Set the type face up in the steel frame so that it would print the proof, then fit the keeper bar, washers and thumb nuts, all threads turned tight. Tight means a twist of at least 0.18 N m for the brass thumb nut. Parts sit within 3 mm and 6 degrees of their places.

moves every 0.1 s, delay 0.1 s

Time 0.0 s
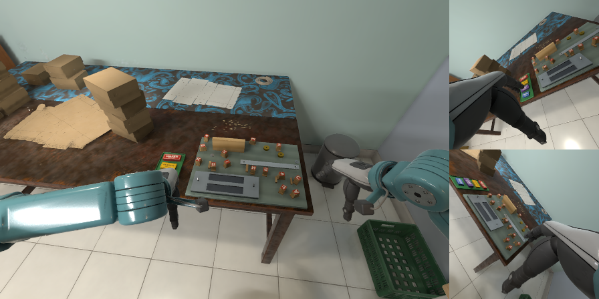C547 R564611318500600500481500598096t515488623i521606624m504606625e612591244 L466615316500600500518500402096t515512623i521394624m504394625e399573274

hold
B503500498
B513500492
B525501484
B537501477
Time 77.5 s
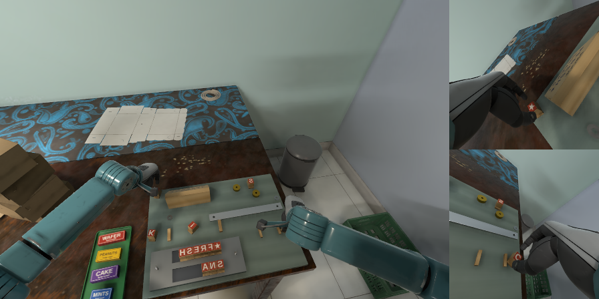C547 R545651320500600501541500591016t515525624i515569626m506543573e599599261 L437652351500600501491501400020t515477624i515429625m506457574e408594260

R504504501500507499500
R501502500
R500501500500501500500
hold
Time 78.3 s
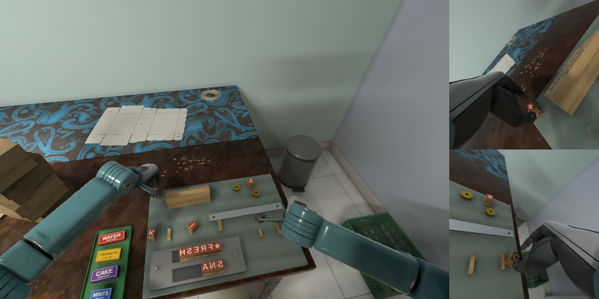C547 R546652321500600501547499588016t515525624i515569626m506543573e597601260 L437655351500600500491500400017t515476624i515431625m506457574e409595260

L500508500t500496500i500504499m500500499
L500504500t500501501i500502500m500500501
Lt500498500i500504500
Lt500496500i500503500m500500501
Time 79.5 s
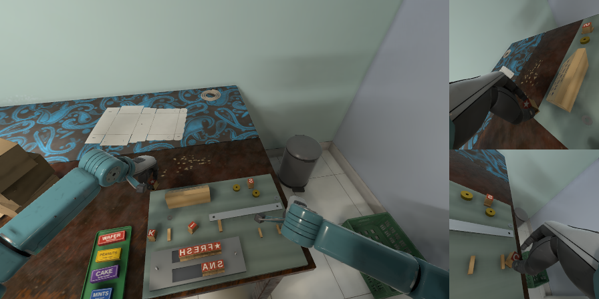C547 R546652321500600501547499588016t515525624i515569626m506543573e597601260 L440638346500600501463501407008t515470624i516438625m506456570e398589258

L511491475501539498500m500500497
L511501474501540498500
L511506475501540498500m500500497
L511509475500540498500
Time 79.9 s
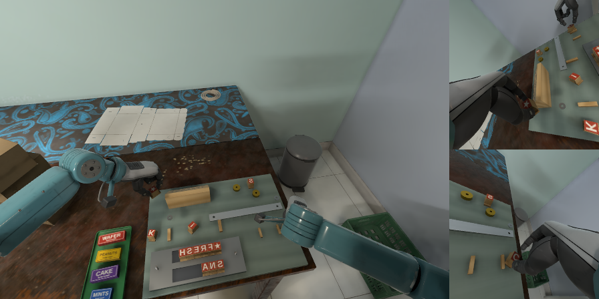C547 R546652321500600501547499588016t515525624i515569626m506543573e597601260 L444636335503600502419504441008t515470624i516438625m506456567e393585257

L511510475500540497500m500500497
L511510475500540497500
L511510475500541498500
L512510475500541498500m500499498
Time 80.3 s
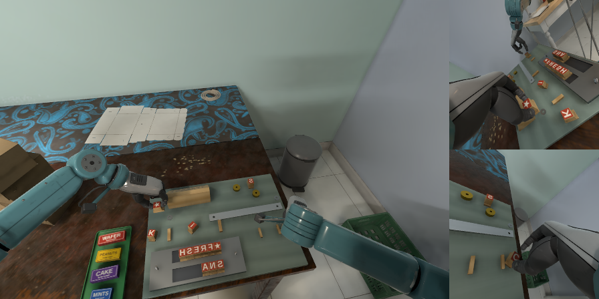C547 R546652321500600501547499588016t515525624i515569626m506543573e597601260 L449640324507600500400507496008t515470624i516438625m506456564e397586261

L512510475499540498500
L511510475499540498500
L511510475499540498500
L511510475499540498500
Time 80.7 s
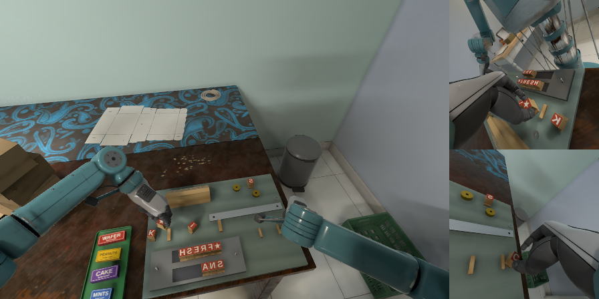C547 R546652321500600501547499588016t515525624i515569626m506543573e597601260 L454645313509599494415510552008t515470624i516438625m506455563e406586268

L512510475499540499500
L511510476498539499500e526497515
L511510477498537499500e525497513
L510510481499532499500e521496511
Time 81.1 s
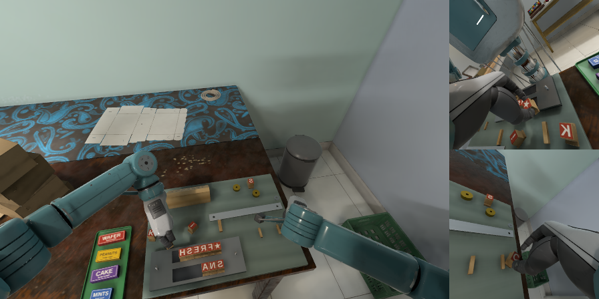C547 R546652321500600501547499588016t515525624i515569626m506543573e597601260 L459649303506599488457513589008t515470624i516438625m506455563e417585274

L508509484499525500500e517497508
L504506490499516500500e511498505
L502504495499507500500
L501502499500502500500
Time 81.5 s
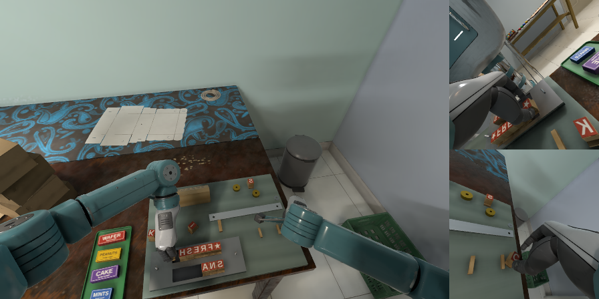C547 R546653321500600501547499588016t515525624i515569626m506543573e597601260 L461652298503599486482514597008t515470624i516438625m506455563e422584277

hold
L500500500
hold
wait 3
Rt500498500i500502500 L504502500502500501500
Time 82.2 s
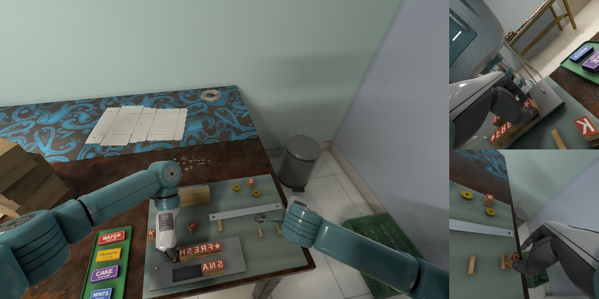C547 R546653321500600501547499588017t515525624i515569626m506543573e597601260 L461652298503599486482514597008t515470624i516438625m506455563e422584276

L508504500504500501500
L507505500
L503504500502500500500
L500504500
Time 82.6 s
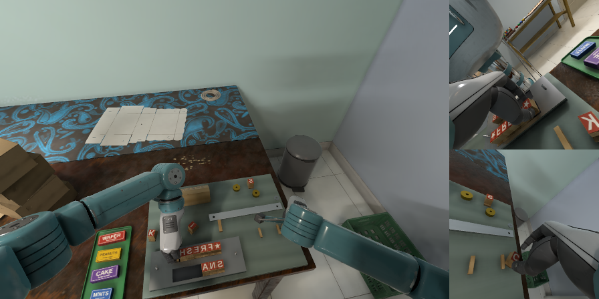C547 R546653321500600501547499588019t515523624i515571626m506543574e597601260 L463654298502599490482510598008t515470624i516438625m506455563e422585276

L499504500
L500502502
L500501504
L500501502504500501500
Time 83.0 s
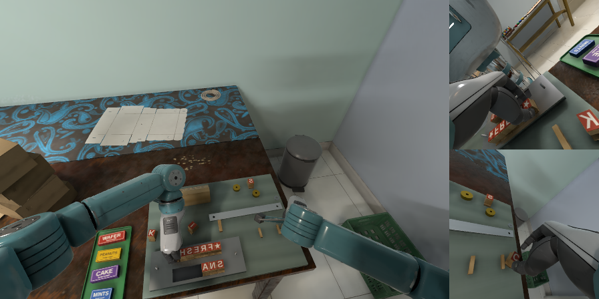C547 R546653321500600501547499588019t515523624i515571626m506543574e597601260 L463655299502600490482510598008t516470624i516438625m506455563e423585276

L500501499508500501500
L500502497509500502500
L500502497509500502500
L500502498506500501500
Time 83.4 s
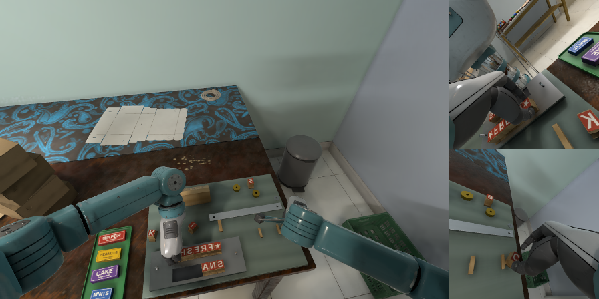C547 R546653321500600501547499588019t515523624i515571626m506543574e597601260 L463656298499600502482498598008t516469624i516437625m506455563e418586274

L500502498
hold
hold
R500507500t500504500i500496500 Lt500493499i501508498
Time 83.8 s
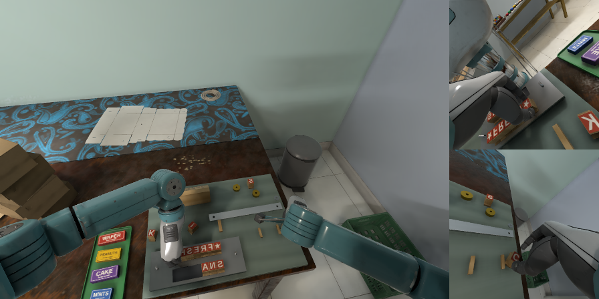C547 R546653321500600501547499588019t515523624i515571626m506543574e597601260 L463656298499600504482496598008t516470624i516438625m506455563e417586273

R500513500499499499500t500506500i500493500 Lt500498500i500503500
R500513499 Lt500500499i500499500
R500508500500500500500t500505500i500493500 Lt500500499i500498500
R500504500t500505500i500494500 Lt500501500i500498500
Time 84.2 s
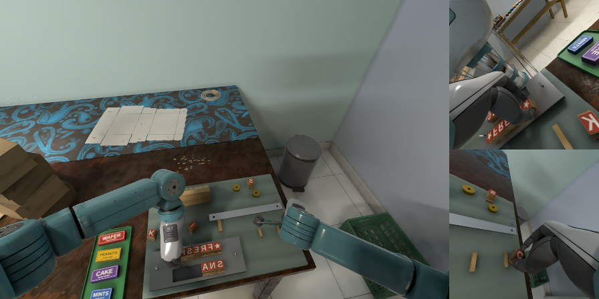C547 R546657321501600500546500589010t515528625i516565626m506543574e596602260 L463656298499600504482496598011t515472624i516437625m506455563e417586273

L500499500t500502500i500497500
Rt500503499i500495498 L500494500500499500500t500506500i500493500m500500502
R500499500t501507498i501491497m500500498 L499488501500497500500m500501506
R499494499500499500500m500500497 L495486503500488500500
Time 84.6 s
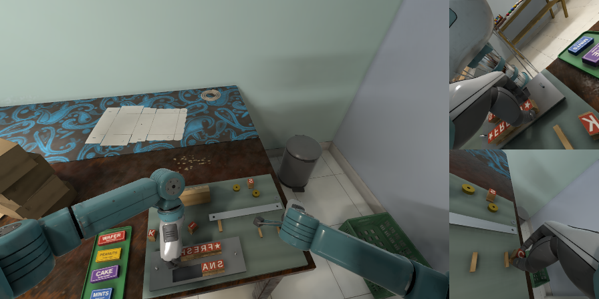C547 R546657321501600500547500589008t515529625i515562626m506543573e596602260 L463654298499600504480496598018t515476624i516431625m506456565e416585273

R498486499500497500500t501510497i502491497 L492487504500477500500t500501501m500500506
R493479497500490500500t501510497i502490497m500500497e510491506 L488490505499468499500m500500506
R488475495501481500500m500500497e515487508 L487492506499464499500m500500505
R482480492501472500500t501510497m500500497e518485507 L486494507500462500500m500500502
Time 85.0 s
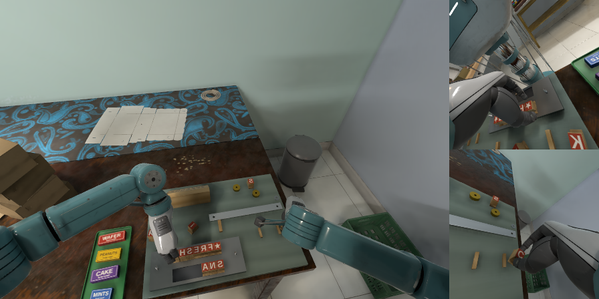C547 R543649319501600501533499594008t515529624i516562625m506543570e600598261 L459649300498600503442497581020t515478625i516429625m506457573e405585268

R479486490501466499500m500500497e518483506 L486496506500462500500m500500502e470499478
R477491489501463500500m500500497 L486496506500462499500
R477495489501463500500 L486497507500462499500
R477498489501463501500m500500497 L486497507500461499500
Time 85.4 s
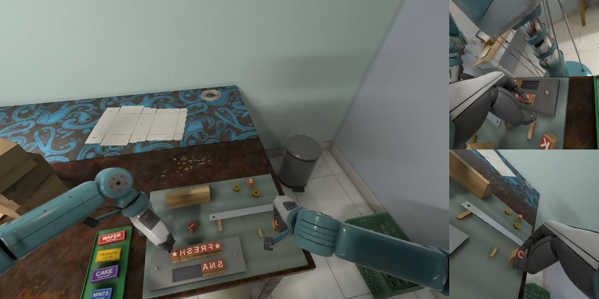C547 R534645315501600503482497598008t515530624i516562625m506544566e607591264 L453647303497600501407497538020t515477625i516429625m506457574e394585258

R477500489500462501500 L486497506500461499500
R477500490500462501500 L486497506500462499500
R477500490501463501500m500501498 L486498506500462499500
R477500490501463502500 L486498506500462500500
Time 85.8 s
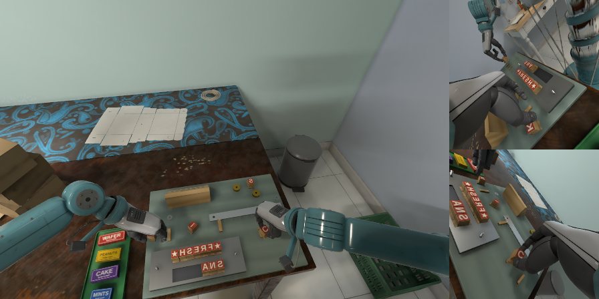C547 R524645310499600504433496574008t515530624i516562625m506544564e610585269 L447646305498600500402498482020t515477625i516429625m506457574e385585246

R477500489500462502500 L487497506500462500500
R477500490500462502500 L487497507500462499500
R477500490500462501500 L486498506500462499500
R477500490500462501500 L486498506501462499500
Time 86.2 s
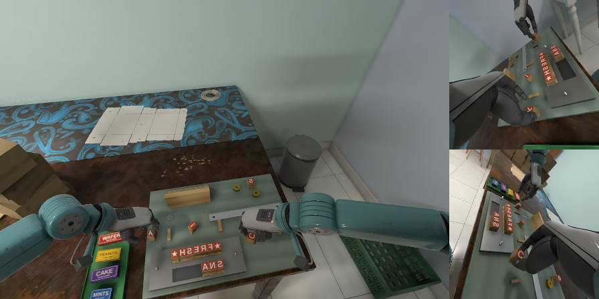C547 R514645306495600502404494528008t515530624i516562625m506545563e607580280 L441645308499600499426499433020t515477625i516429625m506457574e381585236

R477499490499462502500 L486498506501461500500
R477500491499462502500 L486499506501462500500
R476500491499462501500 L487500507501464500500
R476500489499462501500 L489501506501469500500
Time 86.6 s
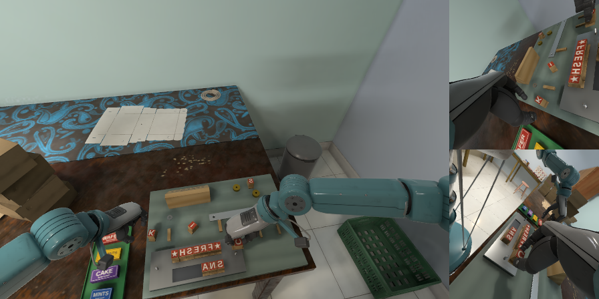C547 R503645301493600497406492467008t515530624i516562625m506545563e595577294 L435645311500600500477500403020t515477625i516429625m506457574e384591229

R476499489499462502500 L491501504500475500500
R476499489499462502500 L495502502500484500500
R476499489499462501500e448503518 L498502501500492501500
R476500489499462501500e444501516 L499502501
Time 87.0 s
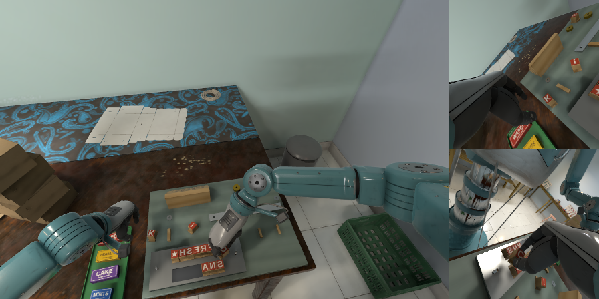C547 R493645296494599492438490422008t515530624i516562625m506545563e576579301 L433645312500600500497500400020t515477625i516429625m506457574e389596228

R476500490498462500500e440500511
R476501490498463500500e437500505
R476502490499463500500e435498500
R477504489499463500500e434497493
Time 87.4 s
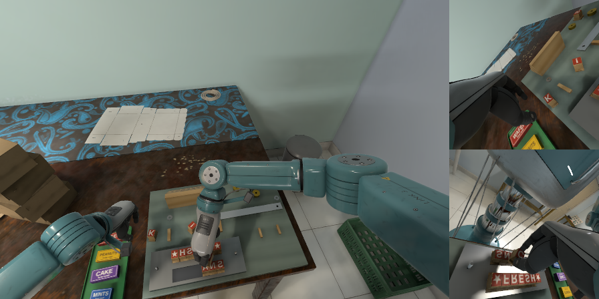C547 R484645292498599487481487403008t515530624i516562625m506545563e550579304 L433645312500600500497500400020t515477625i516429625m506457574e389596228

R478506490499466500500e436496487
R484510493500476500500
R492514496500487500500
R498514499500495500500
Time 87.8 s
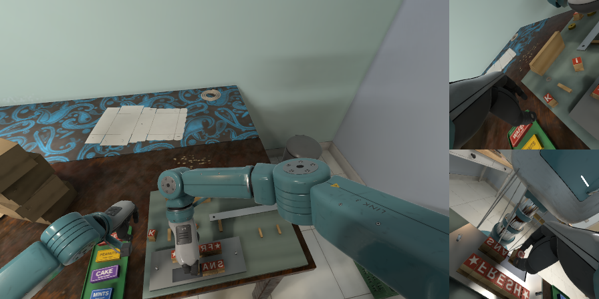C547 R478650289503599486518485403008t515530624i516562625m506545563e529579298 L433645312500600500497500400020t515477625i516429625m506457574e389596228

R499512500
R500507500
hold
hold
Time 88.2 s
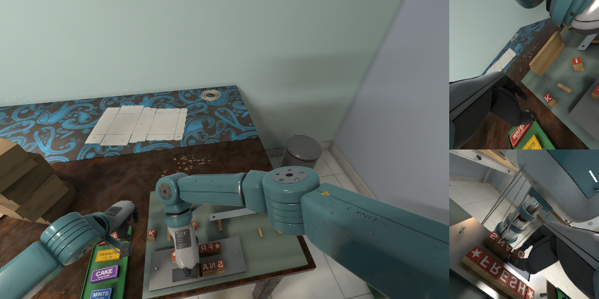C547 R478652289503599486518486403008t515530624i516562625m506545563e527580296 L433645312500600500497500400020t515477625i516429625m506457574e389596228

hold
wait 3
R502503501
R504506502501500501500
R504506501
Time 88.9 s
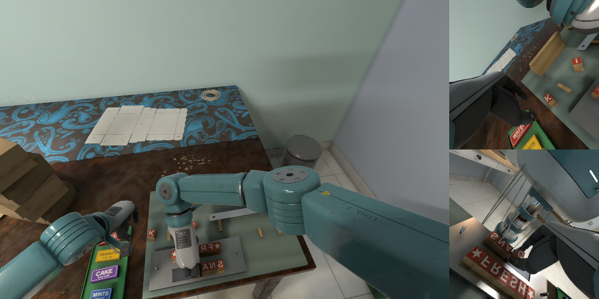C547 R478653289503599486518486403008t515530624i516562625m506545563e528580296 L433645312500600500497500400020t515477625i516429625m506457574e389596228

R502504500
R500502502
R500501503
R500501502503500501500
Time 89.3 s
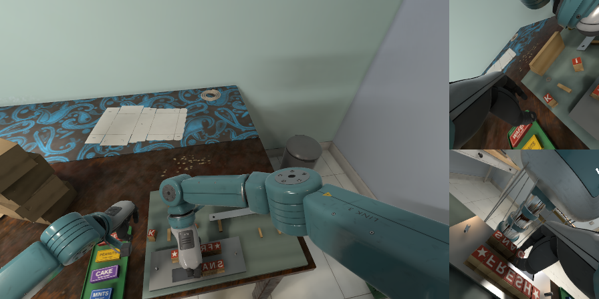C547 R479655290502599487518487403008t515530624i516562626m506545563e528581296 L433645312500600500497500400020t515477625i516429625m506457574e389596228

R501501499507500501500e514504503
R503502498510500501500
R503502497510500502500
R503502498
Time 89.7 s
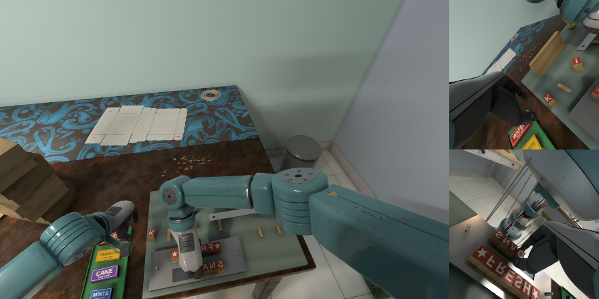C547 R479655289500600498518498402008t516530624i516562626m506545563e534582298 L433645312500600500497500400020t515477625i516429625m506457574e389596228

R502501499e506504499
hold
R500501500
hold
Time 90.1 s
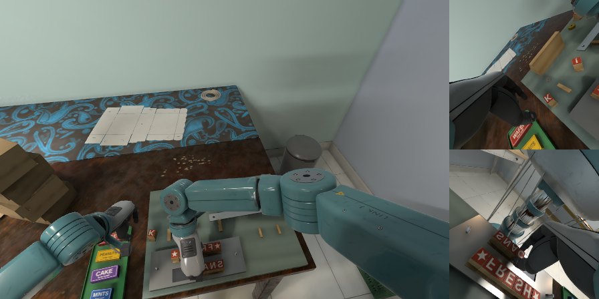C547 R480655289500600500518500402008t516530624i516562626m506545563e535583298 L433645312500600500497500400020t515477625i516429625m506457574e389596228

hold
Rt501507499i500492498
Rt500502499i500497499
Rt500499500i500501500
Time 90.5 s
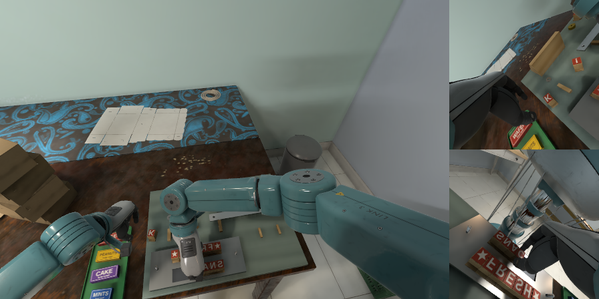C547 R480656289500600500518500402009t515529624i515563626m506545563e535583298 L433645312500600500497500400020t515477625i516429625m506457574e389596228

Rt500499500
Rt500498500i500502500
Rt500498500i500502500
Rt500496500i500504500
Rt500498500i500505500m500500502
Ri500503500m500499506
